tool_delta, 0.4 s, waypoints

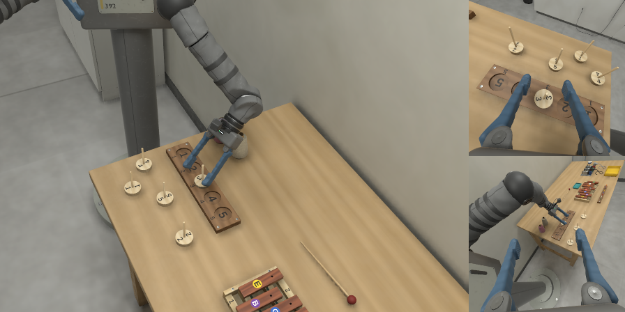R -331 704 1191, 77 56 -30, -40 6 -92, 124. L -37 1087 928, -53 70 -48, -67 0 74, 72. Camera 1165, 5 74 68, 100 -6 0

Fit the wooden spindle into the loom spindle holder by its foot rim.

R500500500 L568500478500500500500
